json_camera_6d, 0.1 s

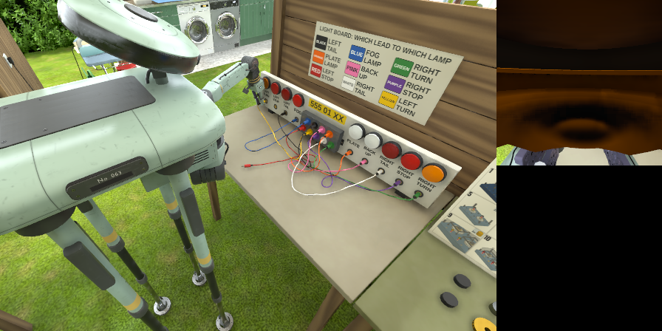R 73 -372 1388, 27 56 78, 60 54 -59, 13. Base. Camera 1559, -1 -73 -68
{"arm": {"position": [0.073, -0.372, 1.388], "rotation": [0.756, -0.628, 0.186, 0.596, 0.542, -0.593], "gripper": 0.013}, "base": [0.000, 0.000, 0.000]}

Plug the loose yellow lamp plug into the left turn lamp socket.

{"arm": {"position": [0.078, -0.377, 1.387], "rotation": [0.735, -0.665, 0.132, 0.596, 0.541, -0.594], "gripper": 0.000}, "base": [0.000, 0.000, 0.000]}
